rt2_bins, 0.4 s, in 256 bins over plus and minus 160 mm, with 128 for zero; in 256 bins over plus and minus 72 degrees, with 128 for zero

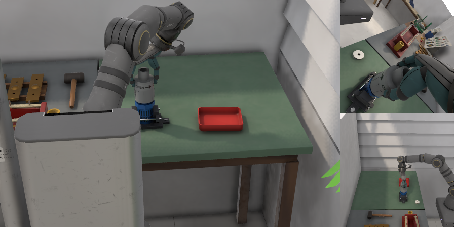R 461 -134 143, 0 -1 -100, -4 100 -1, 49, tips 12 8 104, 20 70 105, 5 69 105. Base. Camera -970 -88 935, 84 -7 -53, -9 -100 -1

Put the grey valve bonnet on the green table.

0 128 128 129 128 128 154 150 128 128 128 128 128 128 128 128 128 128 128 128
